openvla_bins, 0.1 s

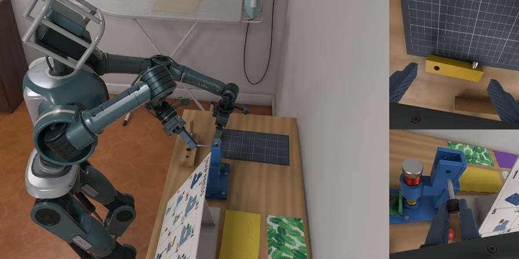R -5 54 1514, 65 76 3, -11 13 -99, 15. L 104 7 1832, -18 74 65, -25 60 -76, 103. Base. Camera 1173, 1 -79 -61

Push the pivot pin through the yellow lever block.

128 128 128 128 128 128 0 127 132 131 128 128 128 240 128 128 128
